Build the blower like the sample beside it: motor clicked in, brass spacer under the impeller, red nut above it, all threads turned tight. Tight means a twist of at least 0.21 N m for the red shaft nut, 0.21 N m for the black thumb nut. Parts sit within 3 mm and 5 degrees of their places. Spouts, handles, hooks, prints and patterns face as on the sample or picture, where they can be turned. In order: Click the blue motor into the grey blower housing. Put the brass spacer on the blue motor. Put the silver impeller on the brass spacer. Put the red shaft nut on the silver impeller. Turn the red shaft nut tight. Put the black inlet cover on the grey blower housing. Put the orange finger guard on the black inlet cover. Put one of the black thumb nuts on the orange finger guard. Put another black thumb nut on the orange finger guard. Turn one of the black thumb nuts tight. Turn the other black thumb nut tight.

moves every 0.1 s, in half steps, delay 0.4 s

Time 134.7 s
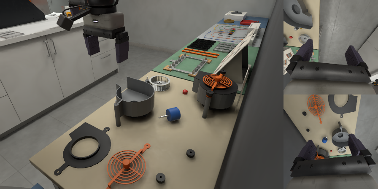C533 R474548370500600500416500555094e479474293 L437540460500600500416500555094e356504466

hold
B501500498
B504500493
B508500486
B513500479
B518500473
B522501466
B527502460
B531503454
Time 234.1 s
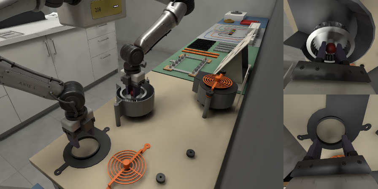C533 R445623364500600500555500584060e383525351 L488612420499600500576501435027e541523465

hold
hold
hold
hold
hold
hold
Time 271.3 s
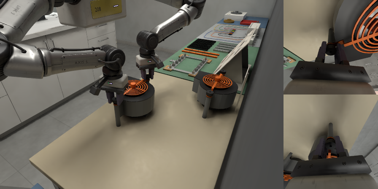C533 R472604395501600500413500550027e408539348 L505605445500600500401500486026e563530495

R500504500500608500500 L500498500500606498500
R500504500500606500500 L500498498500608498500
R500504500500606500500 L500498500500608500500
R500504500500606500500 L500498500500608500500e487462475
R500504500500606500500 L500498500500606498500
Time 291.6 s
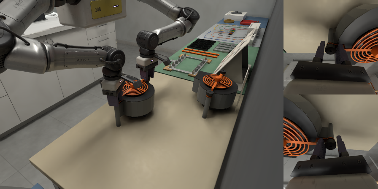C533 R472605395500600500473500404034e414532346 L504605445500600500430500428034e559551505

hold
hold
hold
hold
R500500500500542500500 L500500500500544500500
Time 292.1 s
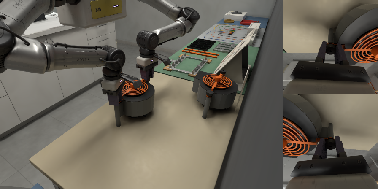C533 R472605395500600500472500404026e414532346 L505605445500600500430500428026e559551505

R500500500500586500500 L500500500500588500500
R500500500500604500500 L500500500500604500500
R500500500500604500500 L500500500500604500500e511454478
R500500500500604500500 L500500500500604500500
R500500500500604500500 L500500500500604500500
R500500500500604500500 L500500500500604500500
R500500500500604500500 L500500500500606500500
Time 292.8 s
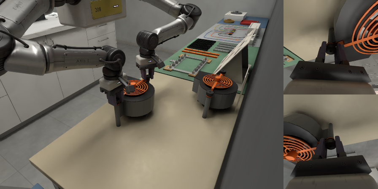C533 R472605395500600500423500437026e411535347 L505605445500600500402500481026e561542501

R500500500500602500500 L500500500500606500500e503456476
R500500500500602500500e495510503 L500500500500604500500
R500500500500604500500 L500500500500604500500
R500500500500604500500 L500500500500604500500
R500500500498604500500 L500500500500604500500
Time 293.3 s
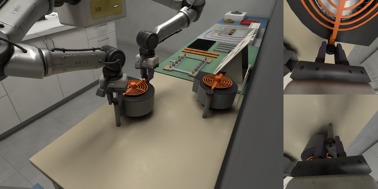C533 R472605395500600500404500528026e409539348 L505605445500600500430500572026e563531495

R500500500498604500500 L500500500500604500500
R500500500498604500500 L500500500500606500500e491458474
R500500500498604500500 L500498500500606498500
R500500500498604500500e495510505 L500498498500604498500
R500500500498604500500 L500498498500604498500
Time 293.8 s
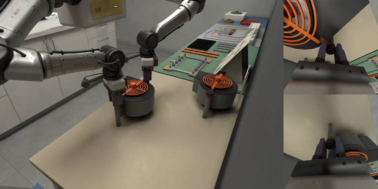C533 R472605395500600500479500598026e407543350 L505605445500600500530500596026e562522490

R500500500500604500500 L500498498500604498500
R500500500500604500500 L500498500500604498500
R500500500500604500500 L500498500500606498500
R500500500500604500500 L500498500500606498500
R500500500500604500500e496512507 L500498498500604498500
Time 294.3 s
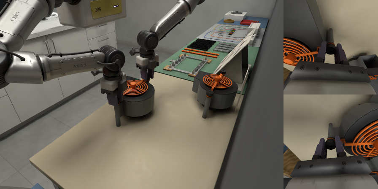C533 R472605395500600500569500573026e404546352 L505605445500600500596500528026e559512484

R500500500500604500500 L500498498500600498500
R500500500500604500500 L500498498500580498500
R500500500500600500500 L500498500500556498500
R500500500500580500500 L500498500500530500500
R500500500500556500510 L500498500500510500510
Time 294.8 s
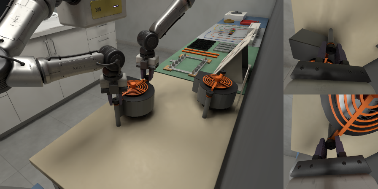C533 R472605395501600500600499494026e402550354 L505605445500600500583500444026e555503478

R500498500500528502508 L500498498500502500508
hold
R500498500500500500500
hold
hold
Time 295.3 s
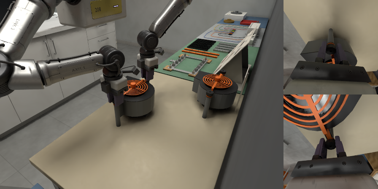C533 R472605395501600500570499429026e401554356 L505605445500600500558500419026e553501476

R500502500
hold
hold
hold
hold
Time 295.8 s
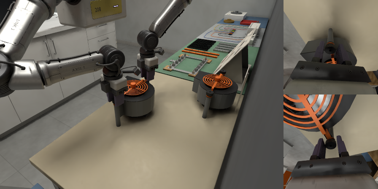C533 R472605395500600499570499428034e401554356 L505605445500600500558500419036e553501476

hold
R500500500500454500500 L500500502500456500500e502508502
R500500500500408500500 L500500502500414500500
R500498498500392500500 L500500500500398500500
R500500500500390500500e511476484 L500500500500396500500
R500500500500390500500 L500500500500396500500
R500498500500390500500 L500500500500398500500
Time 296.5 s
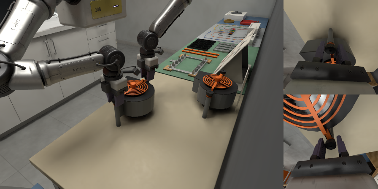C533 R472605395500600499590499455034e402552355 L504605445500600500580500441034e555503478

R500498500502390502500 L500500500500398498500
R500500500500388502500 L500500500500396500500
R500500500500390500500 L500500498498396500500
R500500500500390500500 L500502500498396500500e509528518
R500500500500390500500 L500502500500398500500
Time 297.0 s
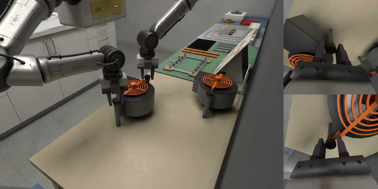C533 R472605395500600500584500554034e404547352 L504605445500600501595499533034e559512484

R500500500500388500500 L500500500500396500500
R500500500502388500500e510478490 L500500500500396500500
R500500500500390502500 L500500502500398500500
R500500498500390500500 L500500500498396500500
R500500500500390500500 L500500500498396500500
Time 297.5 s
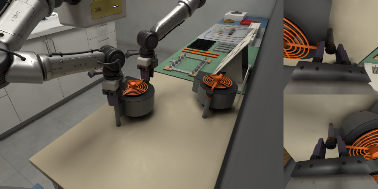C533 R472605395501600499507501600034e406543350 L505605445500600500536500593034e562521490

R498500500500390500500 L498500500500398500500
R500500500500388500500 L500500500500396500500e498534518
R502500500500388500500 L500500500500396500500
R502500500500390500500 L500500500500398500500
R500500500500390500500 L500502500500398500500
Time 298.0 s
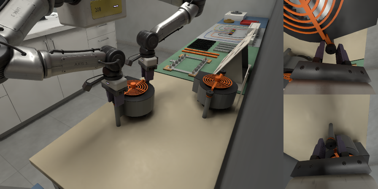C533 R472605395500600500418501557034e409539348 L504605445500600500443500582034e563532496

R498500500500390500500e514478493 L500500500498396500500
R498500500500390502500 L500500500498396500500
R502498500500388500500 L500500500500400500500e491534516
R500500500500388500500 L500502500500420500500
R500500500500394500500 L500500500500446500500
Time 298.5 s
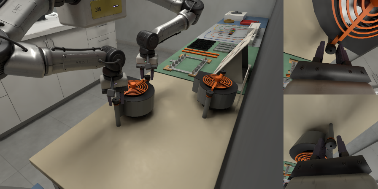C533 R472605395501600500409500458034e411535347 L505605445500600500400500499034e561543502

R500500500500416500500 L500500500500472500500
R500500500500442500500
R500500500500468500500
L500500500500500500500
hold
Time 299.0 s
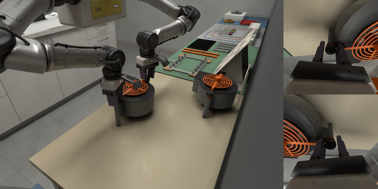C533 R472605395501600500487500401034e414531345 L505605445500600500425500433034e559550505

R500500500500500500466 L500500500500500500466
hold
hold
hold
hold
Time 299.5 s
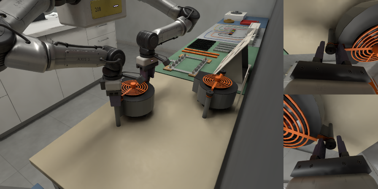C533 R472605395501600500508500400034e415530345 L505605445500600500427500432034e559550505

hold
hold
hold
R500500500500546500500 L500500500500546500500
R500500500500592500500 L500500500500592500500
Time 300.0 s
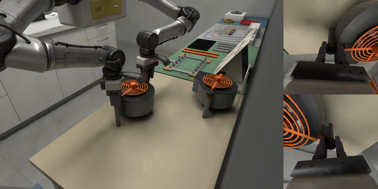C533 R472605395501600500508500400026e415530345 L505605445500600500427500432025e559550505

R500500500500608500500 L500500500500610500500
R500500500500606500500 L500500500500610500500e509452473
R500500500500606500500 L500500500500610498500
R500500500500608500500 L500500500500612498500
R500500500500608500500e493510503 L500500500500612500500
R500500500500608500500 L500500500500610500500
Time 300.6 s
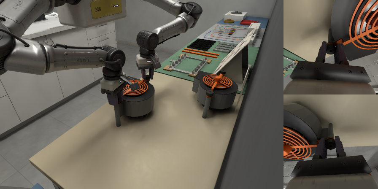C533 R472605395500600499439500421026e412534346 L505605445500600500400500500025e562541501

R500500500500608500500 L500500500500610500500
R500500500500608500500 L500500500500612498500
R500500500500608500500 L500500500500612498500e497452473
R500500500500608500500 L500500500502610500500
R502498500500610500500 L500500500502610500500
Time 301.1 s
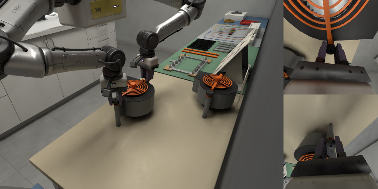C533 R472605395500600500400500510026e410538348 L504605445500600500450500586025e563530495

R502498500498608500500 L500498498500610500500
R502498500498608500500e495510503 L500498498500612498500
R502498500498608500500 L500498498500612498500
R502498500498608500500 L500498498500612498500
R502498500498608500500 L500498498500610498500e485458473
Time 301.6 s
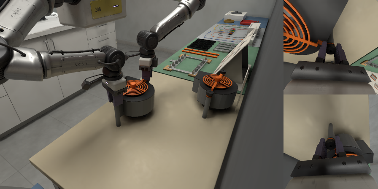C533 R472605395500600500465500594026e407542349 L504605445500600500558500582025e561519488

R502498500498608500500 L500498498500610498500
R502498500498608500500 L500498498500608498500
R502498498498608500500 L500498498500590498500
R500498498500608500500e495512507 L500498498500564498500
R500498498500608500500 L500498498500536500500
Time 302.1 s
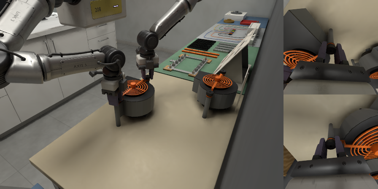C533 R472605395500600500553500585026e405545351 L505605445500600500600500503025e558509482

R500498498498608500500
R500498498498608500500
R500498498500604500500
R500498498500584500500e495510507
R500498498500560500500
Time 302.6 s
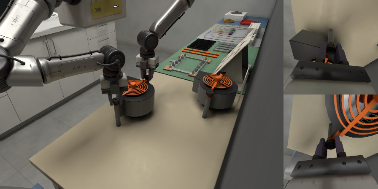C533 R472605395500600500600500500026e403550354 L505605445500600500591500458025e556505479

R500498500500534500500
R500498500500516500500
hold
hold
hold
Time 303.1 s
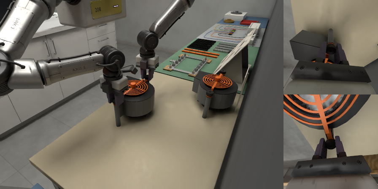C533 R472605395500600500580500441027e401553355 L505605445500600500590500457025e556505479

hold
hold
hold
hold
R500496498500502500512 L500498498500502500513
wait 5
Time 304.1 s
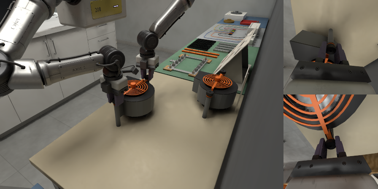C533 R472605395500600500579500439031e401553356 L505605445500600500590500456030e556505479

hold
hold
hold
hold
R500502502
hold
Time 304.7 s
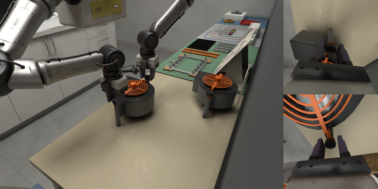C533 R472605395500600500579500438038e401553355 L505605445500600500590500456038e556505479

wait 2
R500484500 L500484500
R498466498500498500540 L502466502500500500540
R493440486500490500540 L510440512498492500540
R483420472500482500540 L517420526500480500540e519430540
R475414462500474500540 L524414535500472500540
R474420458500470500540 L527420540500470500540
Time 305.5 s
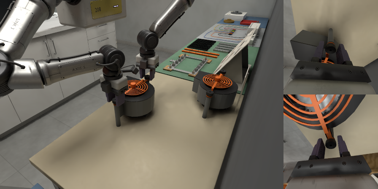C533 R472603395500600500579500438038e401552355 L505602445500600500590500456038e556502480

R478438465500474500539 L522440535502476500540
R486462479500484500500 L514462523502484500532
R492482490500492500500 L508482512500492500500
hold
hold
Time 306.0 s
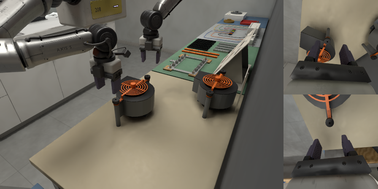C533 R467582387501600500590499456068e393535350 L510582453500600500597500475066e562485494

hold
hold
hold
hold
hold
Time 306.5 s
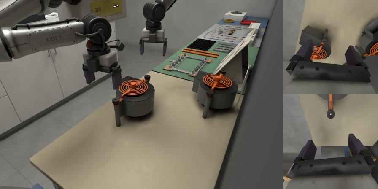C533 R465579385501600500592499461093e392533350 L512578455500600500598500480093e563484497

hold
hold
hold
hold
hold
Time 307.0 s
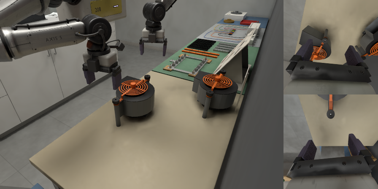C533 R465579385501600500592499461093e392533350 L512579455500600500598500480093e563484496

hold
hold
hold
hold
hold
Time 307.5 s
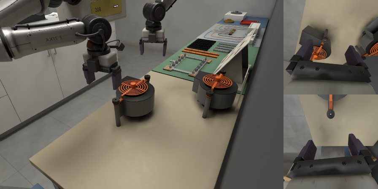C533 R465579385501600500592499461093e392533350 L512579455500600500598500480093e563484496

done
